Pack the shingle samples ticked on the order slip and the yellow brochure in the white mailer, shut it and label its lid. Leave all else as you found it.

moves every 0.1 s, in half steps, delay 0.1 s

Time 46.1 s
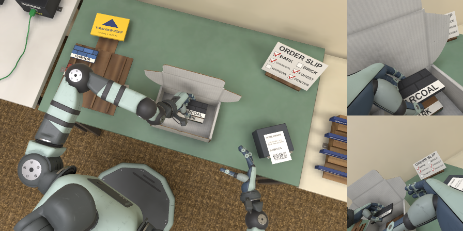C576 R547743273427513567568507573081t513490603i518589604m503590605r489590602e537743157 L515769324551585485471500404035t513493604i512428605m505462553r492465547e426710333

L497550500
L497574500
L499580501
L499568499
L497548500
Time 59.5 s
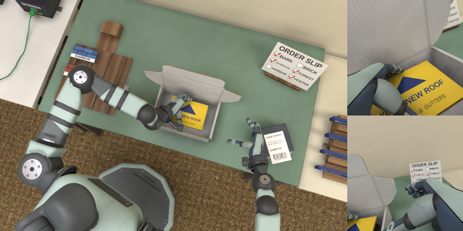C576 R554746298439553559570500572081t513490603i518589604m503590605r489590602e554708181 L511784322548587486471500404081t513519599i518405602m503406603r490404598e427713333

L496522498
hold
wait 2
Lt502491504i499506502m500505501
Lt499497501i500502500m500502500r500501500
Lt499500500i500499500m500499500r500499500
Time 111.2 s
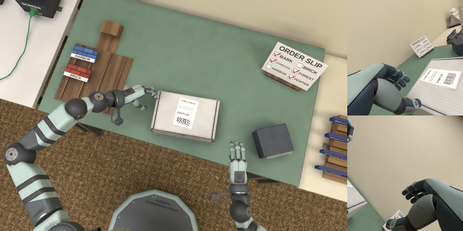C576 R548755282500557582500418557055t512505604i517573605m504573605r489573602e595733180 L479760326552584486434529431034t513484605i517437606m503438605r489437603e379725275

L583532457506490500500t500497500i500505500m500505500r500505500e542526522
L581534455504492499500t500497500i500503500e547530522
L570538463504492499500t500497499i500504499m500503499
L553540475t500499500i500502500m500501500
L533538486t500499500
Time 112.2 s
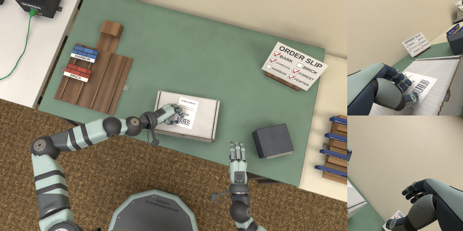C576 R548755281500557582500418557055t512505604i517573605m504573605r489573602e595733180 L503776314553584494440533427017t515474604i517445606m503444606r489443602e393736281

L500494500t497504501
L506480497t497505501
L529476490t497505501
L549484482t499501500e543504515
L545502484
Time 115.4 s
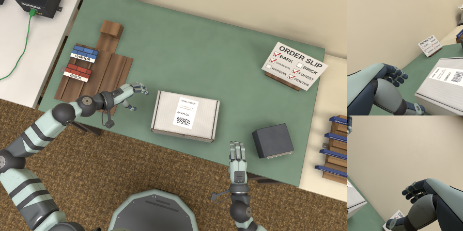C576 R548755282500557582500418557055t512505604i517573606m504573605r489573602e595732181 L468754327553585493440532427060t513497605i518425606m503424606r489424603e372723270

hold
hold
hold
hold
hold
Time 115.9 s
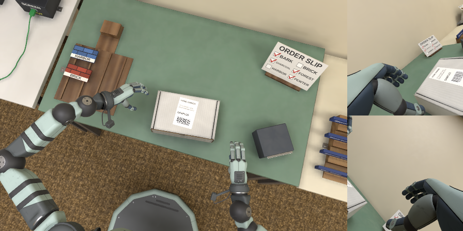C576 R548755282500557582500418557055t512505604i517573605m504573605r489573602e595732181 L468754327553585493440532427060t513497605i518425606m503424606r489424603e372723270

hold
hold
hold
hold
hold
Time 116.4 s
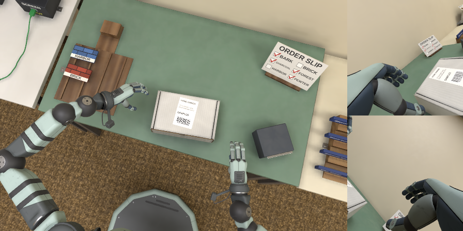C576 R548755282500557582500418557055t512505604i517573605m504573605r489573602e595732181 L468754327553585493440532427060t513497605i518425606m503424606r489424603e372723270

done
